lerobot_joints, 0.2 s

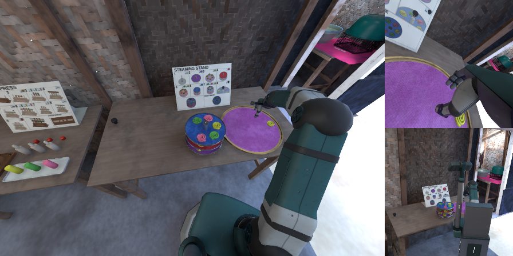R joints -4 39 87 17 0, 722 63 98, -1 0 -100, 100 6 -1, 53, tips 15 12 124, 21 81 125, 4 81 125. Torso joints 565. Base. Head 24 53. Camera 8 204 709, 55 25 -80, 41 -91 0
{"j1.pos": -4.1, "j2.pos": 39.4, "j3.pos": 86.8, "j4.pos": 17.2, "j5.pos": 0.5, "grip.pos": 56, "thumb_x.pos": 14.8, "thumb_y.pos": 12.4, "thumb_z.pos": 124.2, "index_x.pos": 21.4, "index_y.pos": 80.6, "index_z.pos": 125.3, "middle_x.pos": 4.0, "middle_y.pos": 80.8, "middle_z.pos": 125.3, "t1.pos": 564.7, "forward.pos": 0.0, "left.pos": 0.0, "turn_left.pos": 0.0, "pan.pos": 24.2, "tilt.pos": 52.8}

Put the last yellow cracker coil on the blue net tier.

{"j1.pos": 0.4, "j2.pos": 42.6, "j3.pos": 84.0, "j4.pos": 16.5, "j5.pos": -0.2, "grip.pos": 56, "thumb_x.pos": 14.9, "thumb_y.pos": 12.1, "thumb_z.pos": 124.1, "index_x.pos": 21.3, "index_y.pos": 80.2, "index_z.pos": 125.2, "middle_x.pos": 4.0, "middle_y.pos": 80.9, "middle_z.pos": 125.3, "t1.pos": 564.7, "forward.pos": 0.0, "left.pos": 0.1, "turn_left.pos": 0.0, "pan.pos": 24.2, "tilt.pos": 52.8}
